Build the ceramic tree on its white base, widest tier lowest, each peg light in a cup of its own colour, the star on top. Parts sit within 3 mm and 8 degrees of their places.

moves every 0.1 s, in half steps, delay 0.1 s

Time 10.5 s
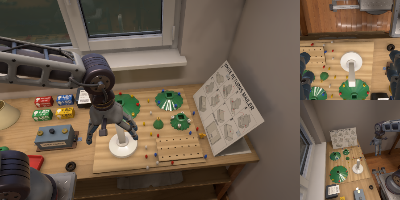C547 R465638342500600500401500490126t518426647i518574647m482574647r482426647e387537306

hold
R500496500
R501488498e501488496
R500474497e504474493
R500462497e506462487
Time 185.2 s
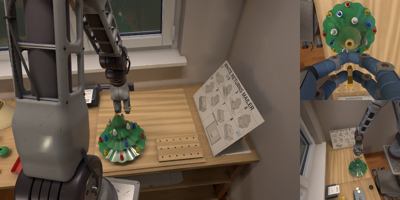C547 R461652384501600501491499600000t518491645i518504645m482509646r482490646e457507337

R458502499t500499500
R481510502t500502498i500497498m500492496r500509496
Rt500509496i500488493m500483492r500517492
R500502500500498500500t500513494i500482490m500477488r500523488
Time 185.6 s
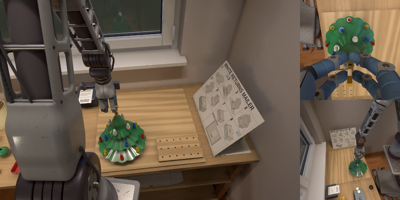C547 R455653384500600500490500600000t518491644i518504644m482510646r482490646e455507338

Rt500509496i500487493m500481491r500518491
R500500500500500500500t500501500i500497499m500492497r500508497
Rt500498501i500502501m500496499r500504499
Rt500498501i500502501
hold
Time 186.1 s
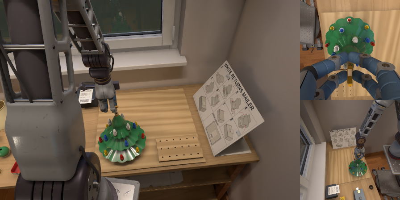C547 R455653384500600500490500599000t518491644i518504644m482509646r482490646e455507338

Rt500503498i500496498m500491496r500509496
Rt500509495i500487493m500483491r500518491
Rt500513494i500482490m500477488r500523488
Rt500509496i500487493m500482491r500519491
Rt500501500i500498500m500492497r500508497
Rt500497501i500502502m500496499r500504499
Ri500502501
hold
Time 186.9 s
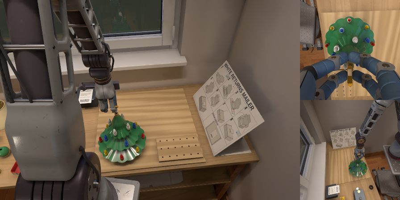C547 R455653384500600500490500599000t518490645i518505645m482510647r482489647e455507338

Rt500505498i500493497m500488495r500512495
Rt500512495i500485492m500480490r500520490
Rt500513494i500482490m500477488r500523488
Rt500506497i500491495m500486493r500515493
Rt500498501i500501501m500496498r500504498
Ri500502501
hold
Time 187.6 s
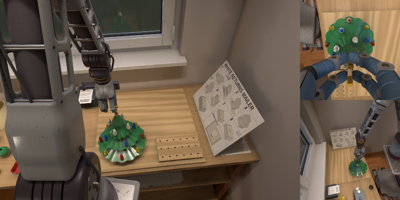C547 R455653384500600500490500599000t518490645i518505645m482510646r482489646e455507338

Rt500502499i500498499m500493497r500507497
Rt500508496i500489494m500484493r500516493
Rt500513493i500482489m500477488r500523488
Rt500510495i500486492m500481490r500520490
Rt500502499i500496498m500491496r500510496
Rt500498501i500502501m500496499r500504499
Rt500498501i500502501
hold
Rt500504498i500494497m500488495r500512495
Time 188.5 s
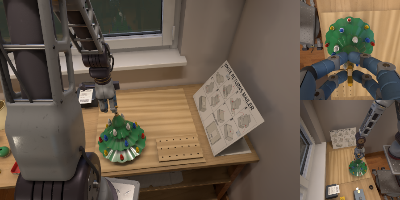C547 R455653384500600500490500599000t518490645i518505645m482510647r482490647e455507338

Rt500511495i500485492m500480490r500520490
Rt500513494i500483490m500477488r500523488
Rt500506497i500492496m500485493r500515493
Rt500498501i500502501m500496498r500504498
Rt500497501
Ri500502501r500504498
Rt500501499i500498499m500493497r500507497
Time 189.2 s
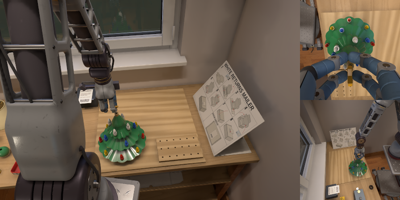C547 R455653384500600500490500599000t518489645i518505645m482510646r482489646e455507338

Rt500508496i500489495m500484493r500516493
Rt500514494i500482491m500477489r500523489
Rt500512495i500484491
Rt500504499i500494498m500488495r500512495
Rt500498501i500502501m500496499r500504499
Ri500503501
Rt500498500
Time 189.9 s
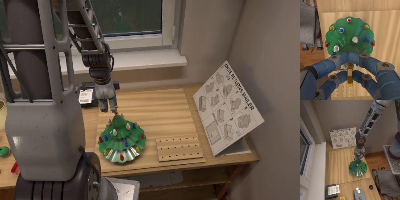C547 R455653384500600500490500599000t518491645i518504645m482510647r482490647e455507338

Rt500502498i500496498m500491496r500509496
Rt500509495i500487493m500483491r500518491
Rt500513494i500482490m500477488r500523488
Rt500509497i500488494m500483491r500518491
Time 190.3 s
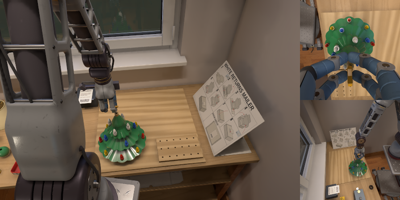C547 R455653384500600500490500599000t518492644i518503643m482509646r482490646e455507338

Rt500501500i500499500m500493497r500507497
Rt500498501i500502501m500496498r500504498
Rt500498501i500502501r500504499
hold
Rt500503498i500495498m500491496r500509496
Rt500510495i500487493m500483492r500518491
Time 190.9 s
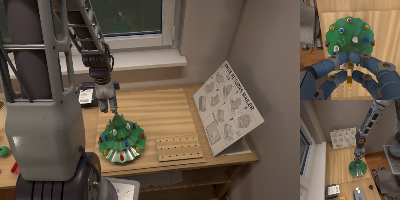C547 R455653384500600500490500599000t518490645i518505645m482510646r482489646e455507338

Rt500513494i500482490m500478489r500523488
Rt500509497i500488494m500483492r500517492
Rt500501500i500498499m500493497r500507497
Rt500498501i500502501m500496499r500504499
R503500499
R504500500t500499500
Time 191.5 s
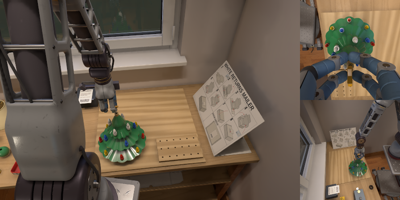C547 R455653384500600500490500599000t518490645i518505645m482510646r482489646e455507338

R504502500t500503498i500495498m500490496r500510496
Rt500510495i500486493m500482491r500518491
R503506499t500513494i500482490m500477488r500523488
R502510501t500508497i500489494m500484492r500517492
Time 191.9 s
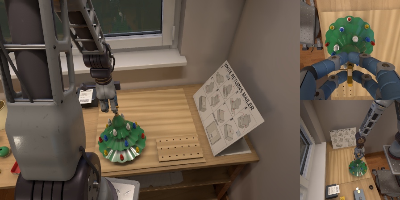C547 R456654383500600500490500599000t518492644i518503644m482509646r482490646e455507338

R500516500t500500501i500499500m500494498r500506498
R500516500t500498501i500502501m500496499r500504499
R500514500
Rt500499500
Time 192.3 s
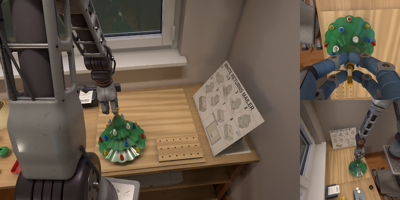C547 R456656384500600500490500599000t518490645i518505645m482510647r482489647e455509341

Rt500503498i500495498m500490496r500510496
Rt500510495i500486493m500482491r500518491
Rt500513494i500482490m500477488r500523488
Rt500507497i500490495m500484493r500516493
Rt500499500i500501500m500495498r500505498
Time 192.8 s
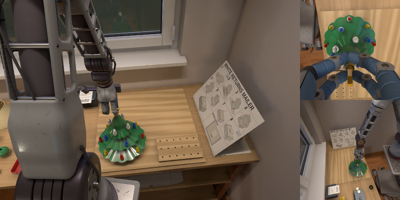C547 R456657384500600500490500599000t518491644i518504644m482509646r482490646e455509341

Rt500498501i500502501m500496499r500504499
Ri500502501
Rt500499500i500502500m500496498r500504498
Rt500497501i500506501m500500499r500500499
Rt500494501i500510502m500504500r500496500
Rt500494501i500510502m500505500r500495500
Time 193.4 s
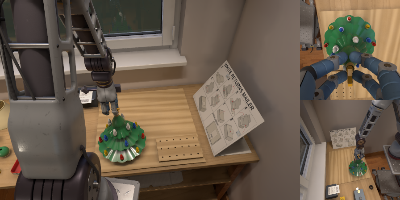C547 R456657384501600500490500599007t518487646i518510646m482511646r482488646e455509341

Rm500505501
Rm500503500
R500488500500498500500t500497500i500504500m500505500r500496500
R498464499
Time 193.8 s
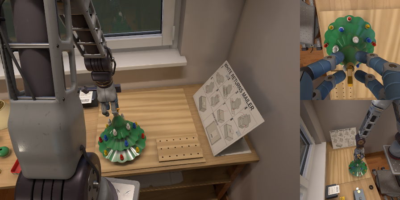C547 R456656384500600500489500599018t518483646i518517647m482516646r482484646e455508341

R504452500
R517458502
R542470506t500496500i500504499m500504500r500496500
R572476505t500494500i500506499m500506500r500494500
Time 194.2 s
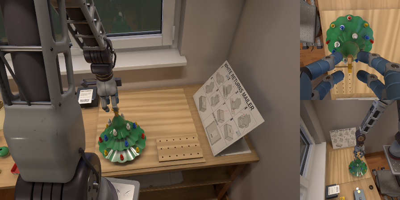C547 R460647384500600500489500599024t518480646i518520647m482520647r482481646e457505333

R597480507t500497500i500503500m500504500r500496500
R607484506t500496500i500505500m500505500r500495500
R610486505
R610488500t500494500i500506500m500506500r500493500
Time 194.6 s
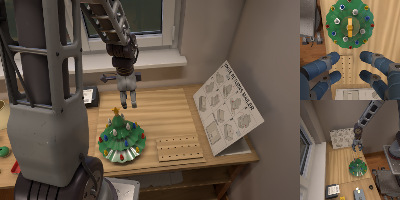C547 R484643385500600500489500599036t518474646i518526646m482526647r482474646e466504331

R598488501t500497500i500503500m500503500r500497500
R578490502t500495500i500505500m500505500r500495500
R549494500t500493500i500507500m500507500r500493500
R522498500t500490500i500510500m500510500r500490500
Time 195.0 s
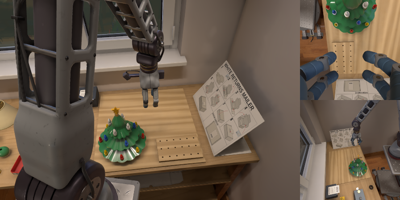C547 R497642385500600500489500599047t518468646i518531646m482531647r482469646e473505331

Rt500492500i500509500m500509500r500491500
hold
hold
hold
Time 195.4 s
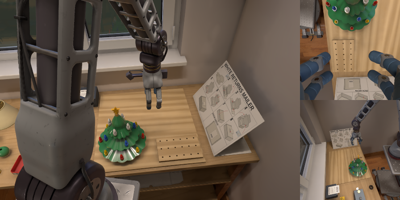C547 R498642385500600500489500599063t518460646i518540646m482540647r482461646e473505331

hold
hold
hold
hold
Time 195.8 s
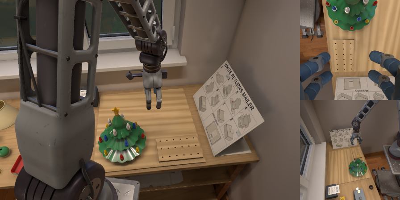C547 R498642385500600500489500599063t518460646i518540646m482540647r482460646e473505331

hold
hold
hold
hold
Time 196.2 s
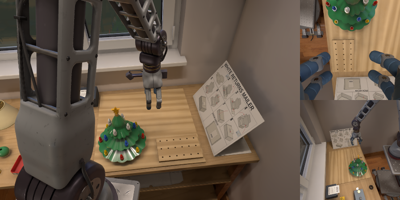C547 R498642385501600500489500599063t518460646i518540646m482540647r482460646e473505331

done
